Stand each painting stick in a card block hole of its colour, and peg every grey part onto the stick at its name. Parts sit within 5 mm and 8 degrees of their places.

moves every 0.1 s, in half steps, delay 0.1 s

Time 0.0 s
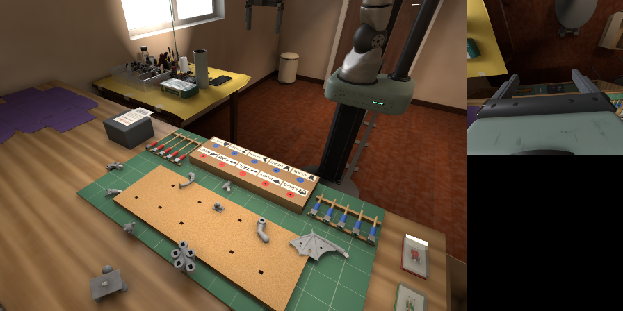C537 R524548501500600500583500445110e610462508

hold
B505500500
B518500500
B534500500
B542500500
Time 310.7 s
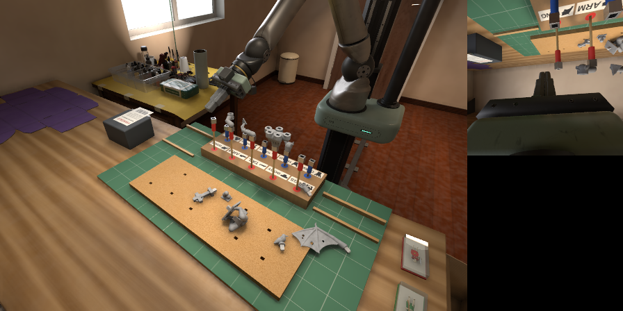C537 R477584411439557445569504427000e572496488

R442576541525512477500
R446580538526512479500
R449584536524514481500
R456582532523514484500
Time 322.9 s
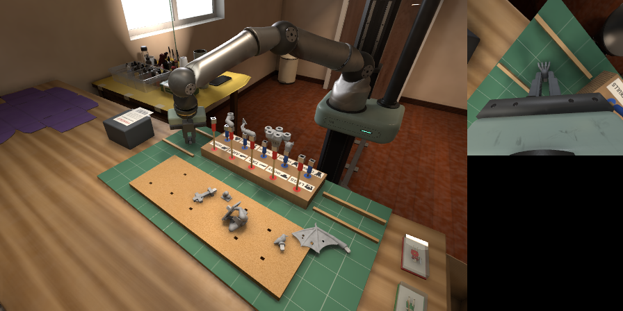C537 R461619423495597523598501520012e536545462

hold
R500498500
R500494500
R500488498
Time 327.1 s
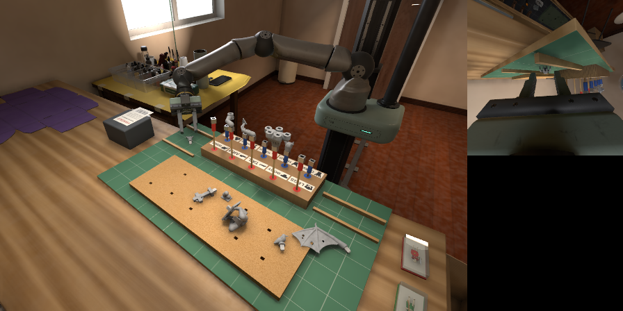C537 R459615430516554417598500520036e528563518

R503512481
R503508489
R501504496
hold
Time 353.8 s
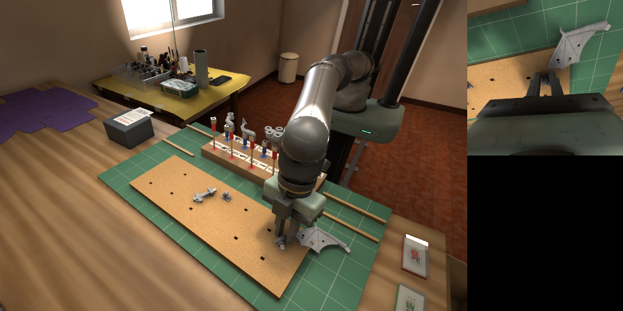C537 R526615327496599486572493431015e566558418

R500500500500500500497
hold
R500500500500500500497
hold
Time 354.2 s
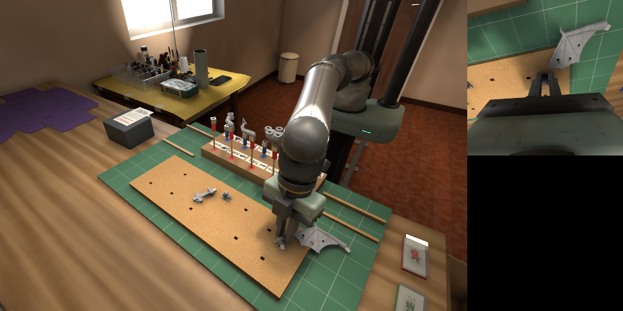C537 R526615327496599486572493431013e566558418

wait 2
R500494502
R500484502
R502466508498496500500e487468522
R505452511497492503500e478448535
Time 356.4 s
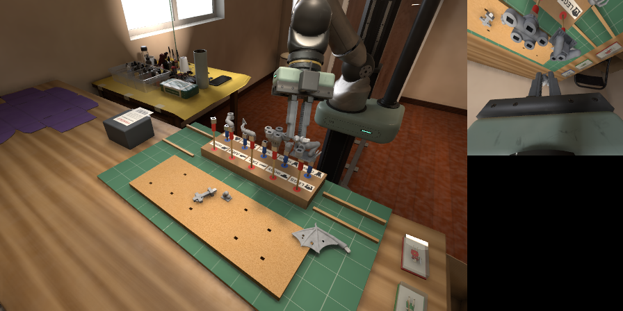C537 R530568354490582444599515504012e556510475

R499474527489476523500
R501474527487476524500
R501478527487476524500
R499482527490478525500
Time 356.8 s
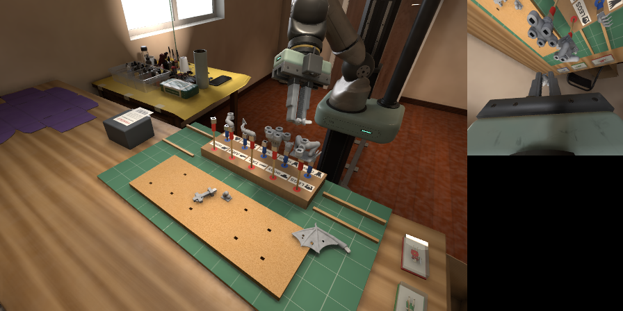C537 R530562360487574434592533520012e556507486

R500484525490480527500e499498546
R498484525490480527500e499500546
R496488526490480527500e503500543
R500490523491480529500e506498540
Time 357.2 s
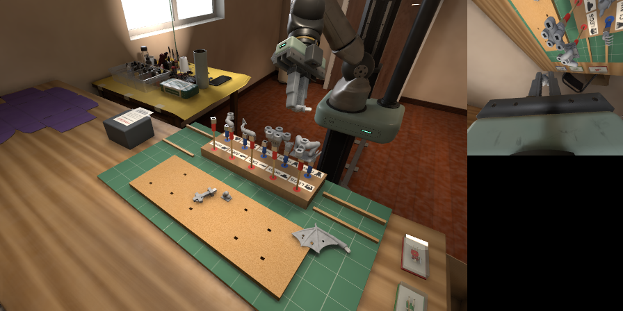C537 R529558366484566427579553531012e556506497

R498492523491482531500e511494536
R496496524491484531500e515490533
R498498523493484531500
R496498524494486533500
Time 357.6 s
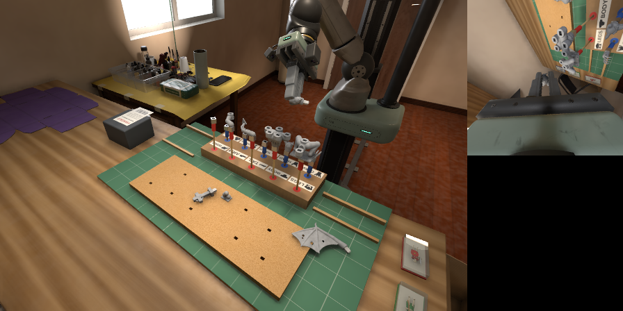C537 R529556371480557420560572536012e559505505

R496502524494488533500
R495506522494488533500
R495510522494488534500
R497512521496490534500
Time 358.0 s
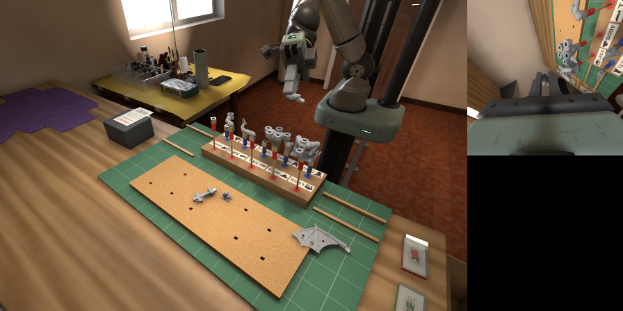C537 R528557376475548416536585538012e568499507

R497512521496492534500
R491510523494492534500
R491512523495494536500
R491516521497496536500
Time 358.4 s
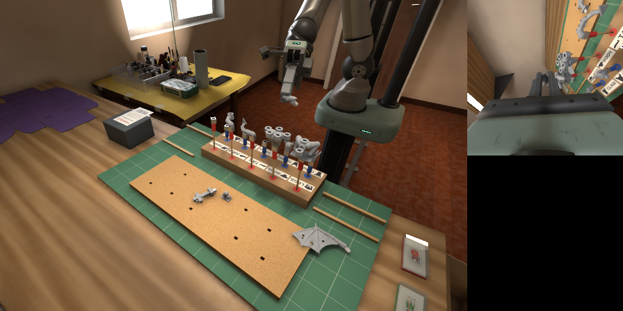C537 R527559381470537412509593536012e588488495

R491520521499496535500
R491524521499498535500
R490526519499498535500
R490530519499500537500
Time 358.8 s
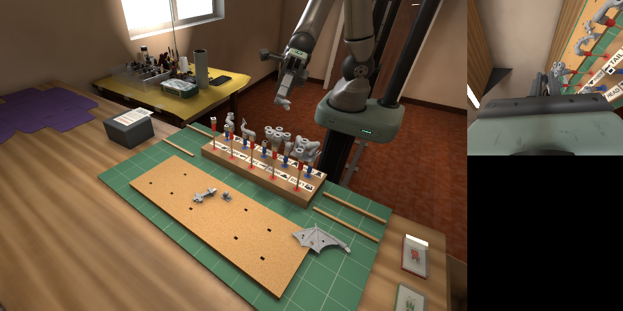C537 R525563386464527411483592535012e588488491

R489534521499500537500
R490538519499502537500
R486544518501504535500
R487546516500504533500
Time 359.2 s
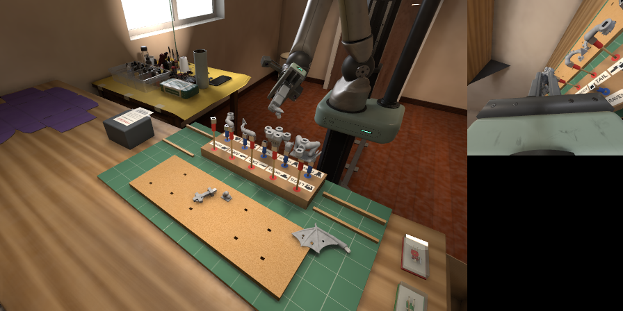C537 R523571391458515411458584534012e580491489

R492530510499502521500e453526495
hold
R500500502500500502500
hold
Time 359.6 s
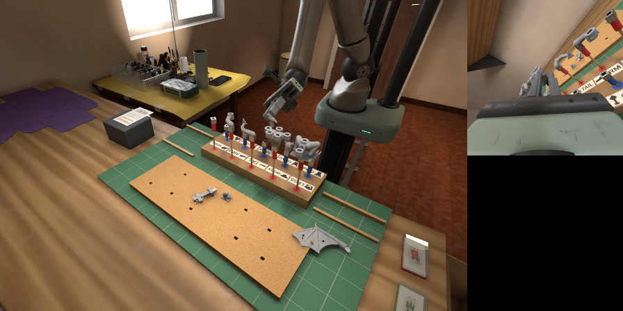C537 R521577393454508411446576535012e571496488

hold
R495522505501502512500
R488544511500504523500
R490550509499502521500
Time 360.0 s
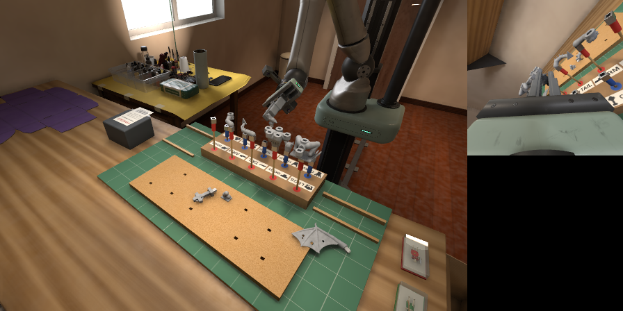C537 R521579394453507412443574536012e569497487

R495540505500502515500
R499528502
R498516500
R500506500
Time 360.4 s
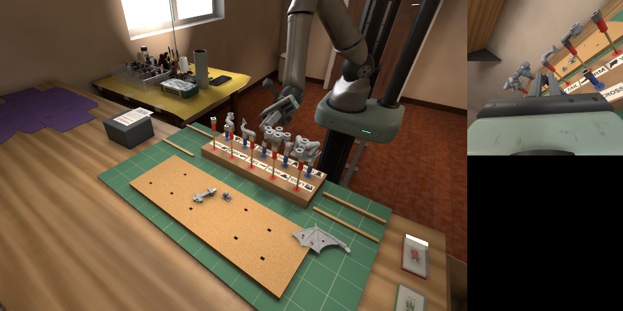C537 R519588395451501413435567537012e558506484

hold
hold
hold
R500502500500498500500
R500506502
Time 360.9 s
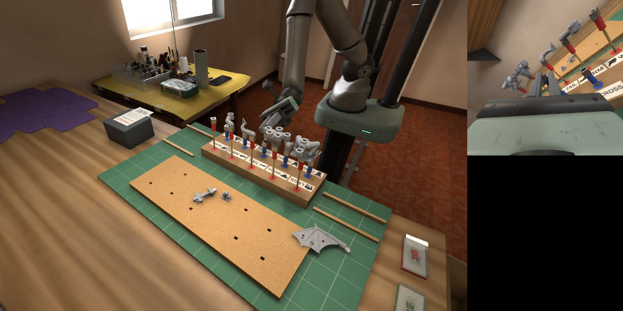C537 R519589395451501413435567537012e557506484

R499508504500498498500
R500510502e489508507
R500512500e487510505
R500512500
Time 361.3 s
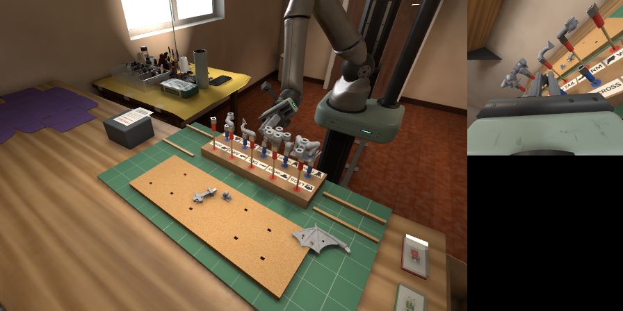C537 R519591395453501412435567536012e556508484

R500510500
R500510498
R500508498502502501500
hold
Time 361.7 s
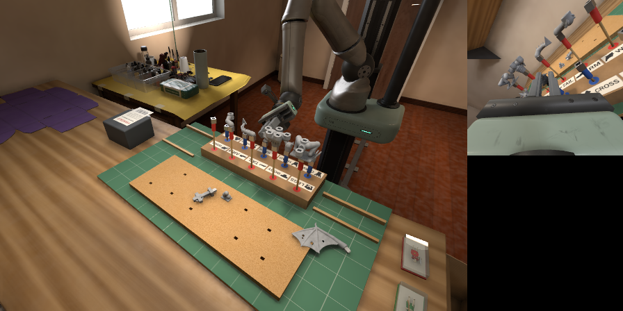C537 R519593395452501412435567536012e554510484

R502502500502502500500
hold
hold
hold
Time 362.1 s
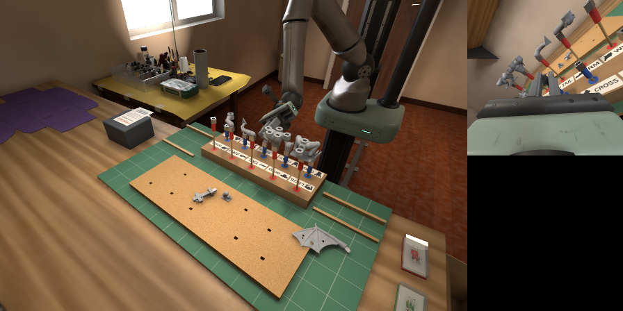C537 R519593395451502413436567538012e554510483

R500502500500500500510
hold
hold
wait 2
R503498503
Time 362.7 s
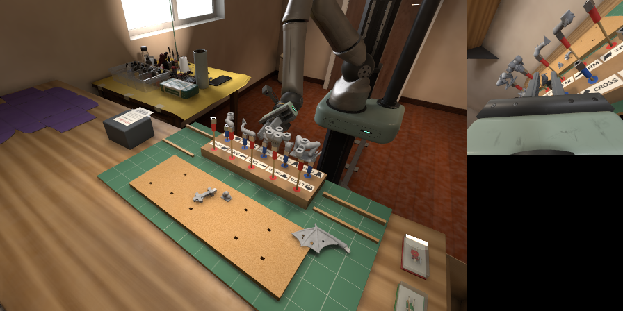C537 R519594395451502413436567538022e554510483

R507498511
R511500518
R511500520
R508500516
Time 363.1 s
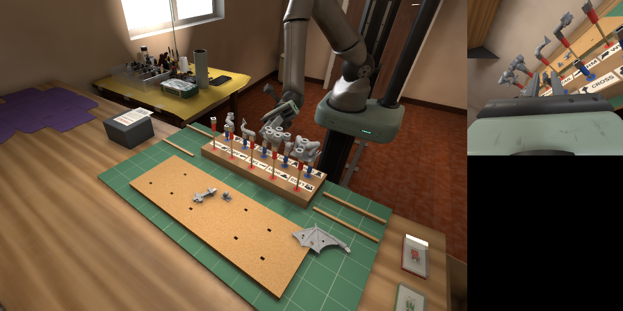C537 R521593398451502413436567538022e554509484

R505500511
hold
hold
hold
R498500500503502495503
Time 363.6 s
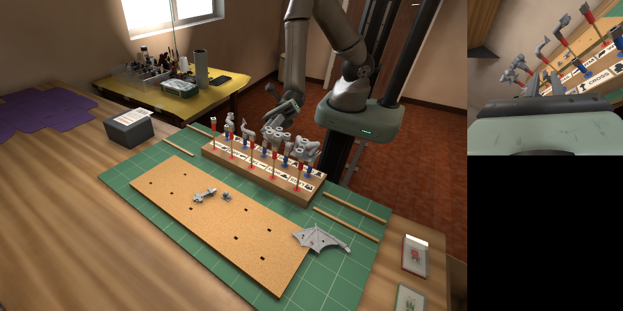C537 R522593400451502413436567538022e555508485

R498500499506502490500
R497498497510506483500
R495498495514508476500
R496498493517510471500
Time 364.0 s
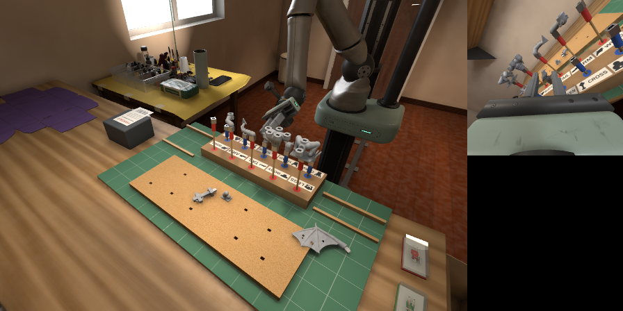C537 R521593399449510414442570542025e559505485

R495498495517512469500e557460504
R497498495519512470500
R495498497520514472500
R497498495520514472500
